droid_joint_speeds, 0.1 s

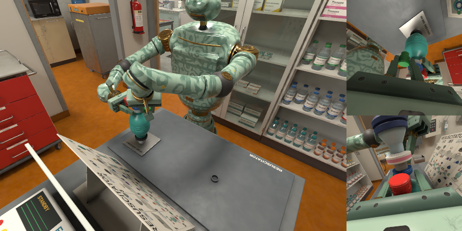R joints 70 30 -66 76 -44 60 -105, 559 5 207, -4 100 0, 100 4 0, 53. L joints 96 10 -63 46 160 -147 -35, 561 72 236, -38 -34 -86, 67 -74 -1, 29. Torso joints 289. Base. Camera 925 489 625, -62 -49 -61, -63 77 2

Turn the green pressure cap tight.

[0.00, 0.01, 0.00, 0.01, 0.00, 0.00, 0.00, 0.52, 0.00, 0.00, 0.00, 0.01, 0.00, 0.00, 0.01, 0.60, 0.000, 0.000, 0.000, 0.00]
